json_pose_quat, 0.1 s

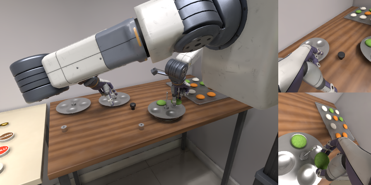R 393 -20 92, 1 -1 -100, 62 -79 1, 46, tips 15 15 124, 24 77 126, 7 76 126, -10 41 61, -22 40 55. L 549 255 103, -21 -40 -89, -88 47 0, 72, tips 15 12 123, 15 -106 124, 6 -43 74, -10 -41 66, -21 -39 59. Base. Camera -208 463 484, 83 -38 -42, -43 -90 -3
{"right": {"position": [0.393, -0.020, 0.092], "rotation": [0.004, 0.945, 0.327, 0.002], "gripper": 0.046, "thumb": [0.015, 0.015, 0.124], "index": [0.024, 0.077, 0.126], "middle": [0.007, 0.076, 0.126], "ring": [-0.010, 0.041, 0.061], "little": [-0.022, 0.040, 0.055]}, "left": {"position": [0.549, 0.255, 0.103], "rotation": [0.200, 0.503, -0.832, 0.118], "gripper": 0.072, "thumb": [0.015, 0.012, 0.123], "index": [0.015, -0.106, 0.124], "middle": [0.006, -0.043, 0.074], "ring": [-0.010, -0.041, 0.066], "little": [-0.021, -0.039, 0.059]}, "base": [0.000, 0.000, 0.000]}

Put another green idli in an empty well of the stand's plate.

{"right": {"position": [0.376, 0.015, 0.072], "rotation": [0.000, 0.943, 0.334, 0.002], "gripper": 0.032, "thumb": [0.016, 0.020, 0.124], "index": [0.024, 0.075, 0.126], "middle": [0.007, 0.073, 0.125], "little": [-0.021, 0.040, 0.056]}, "left": {"rotation": [0.199, 0.503, -0.832, 0.119], "index": [0.015, -0.105, 0.124], "middle": [0.006, -0.044, 0.075], "little": [-0.021, -0.039, 0.060]}}
